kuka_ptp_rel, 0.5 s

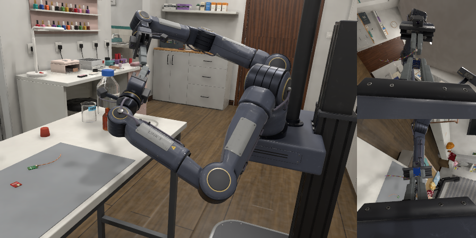R joints -8 75 68 49 -25 79 11, 475 211 286, -43 69 -58, -44 40 80, 4. L joints 76 113 110 93 161 -72 -7, 452 246 259, 12 -86 50, -44 40 80, 17. Torso joints 510. Camera 10 1087 412, 33 -89 -31, -93 -36 5

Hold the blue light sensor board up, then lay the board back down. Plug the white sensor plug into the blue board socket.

R: GRIP(0.3)
L: GRIP(0.3)
